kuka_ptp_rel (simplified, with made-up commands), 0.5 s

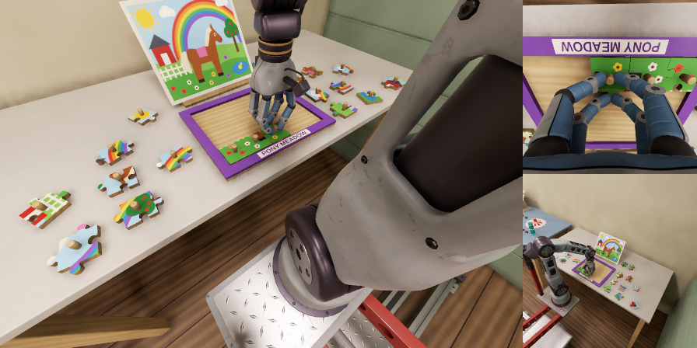R joints 19 -10 134 0 55 -110, 596 -98 35, 1 0 -100, -1 100 0, 8, tips 18 -12 146, 18 13 146, -18 8 147, -18 -5 146. Torso joints 124. Base. Camera 302 146 328, 49 -36 -79, -59 -81 0

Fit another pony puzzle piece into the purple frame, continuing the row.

PTP_REL {A1 0.00, A2 0.09, A3 0.10, A4 0.02, A5 -0.14, A6 -0.53}
GRIP(13.0)
SET_thumb({thumb_x 0.0, thumb_y -6.5, thumb_z 1.4})
SET_index({index_x 0.0, index_y 7.7, index_z 1.6})
SET_middle({middle_x 0.0, middle_y 7.5, middle_z 1.8})
SET_ring({ring_x 0.0, ring_y -7.8, ring_z 1.5})
